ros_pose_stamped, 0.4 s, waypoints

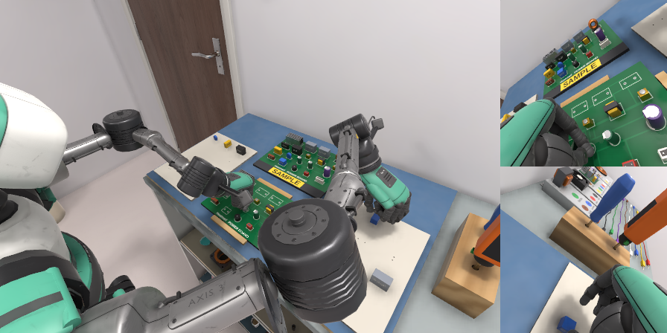R 666 -354 61, 0 0 -100, -1 -100 0, 21, tips 15 21 124, 15 71 125, 7 44 74, -10 40 66, -21 39 59. L 488 -73 41, 2 2 -100, -99 -17 -2, 0, tips 11 -48 119, 19 -42 119, 6 -45 63, -11 -43 56, -22 -42 51. Base. Camera 217 -425 551, 51 57 -64, 69 -72 -10
right_pose: {position: {x: 0.6657, y: -0.3537, z: 0.0614}, orientation: {x: 1.000, y: -0.005, z: -0.001, w: 0.001}}
right_gripper: {position: 0.0212}
right_thumb: {thumb_x: 0.0152, thumb_y: 0.0213, thumb_z: 0.1243}
right_index: {index_x: 0.0153, index_y: 0.0714, index_z: 0.1255}
right_middle: {middle_x: 0.0067, middle_y: 0.0436, middle_z: 0.0740}
right_ring: {ring_x: -0.0098, ring_y: 0.0399, ring_z: 0.0659}
right_little: {little_x: -0.0213, little_y: 0.0392, little_z: 0.0594}
left_pose: {position: {x: 0.4884, y: -0.0731, z: 0.0405}, orientation: {x: -0.765, y: 0.644, z: -0.001, w: 0.011}}
left_gripper: {position: 0.0000}
left_thumb: {thumb_x: 0.0108, thumb_y: -0.0475, thumb_z: 0.1195}
left_index: {index_x: 0.0186, index_y: -0.0423, index_z: 0.1192}
left_middle: {middle_x: 0.0064, middle_y: -0.0448, middle_z: 0.0625}
left_ring: {ring_x: -0.0106, ring_y: -0.0431, ring_z: 0.0561}
left_little: {little_x: -0.0222, little_y: -0.0419, little_z: 0.0514}
base: {forward: 0.0000, left: 0.0000, turn_left: 0.000}

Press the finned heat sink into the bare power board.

right_pose: {position: {x: 0.6666, y: -0.3529, z: 0.0603}, orientation: {x: 1.000, y: -0.005, z: -0.002, w: 0.002}}
right_gripper: {position: 0.0213}
right_thumb: {thumb_x: 0.0152, thumb_y: 0.0216, thumb_z: 0.1243}
right_index: {index_x: 0.0152, index_y: 0.0713, index_z: 0.1255}
right_middle: {middle_x: 0.0067, middle_y: 0.0436, middle_z: 0.0741}
right_ring: {ring_x: -0.0099, ring_y: 0.0402, ring_z: 0.0654}
right_little: {little_x: -0.0207, little_y: 0.0393, little_z: 0.0590}
left_pose: {position: {x: 0.4902, y: -0.0726, z: 0.0403}, orientation: {x: -0.765, y: 0.644, z: 0.000, w: 0.010}}
left_gripper: {position: 0.0061}
left_thumb: {thumb_x: 0.0154, thumb_y: -0.0278, thumb_z: 0.1244}
left_index: {index_x: 0.0155, index_y: -0.0656, index_z: 0.1255}
left_middle: {middle_x: 0.0063, middle_y: -0.0437, middle_z: 0.0730}
left_ring: {ring_x: -0.0096, ring_y: -0.0399, ring_z: 0.0644}
left_little: {little_x: -0.0218, little_y: -0.0407, little_z: 0.0566}
base: {forward: 0.0000, left: 0.0002, turn_left: 0.001}
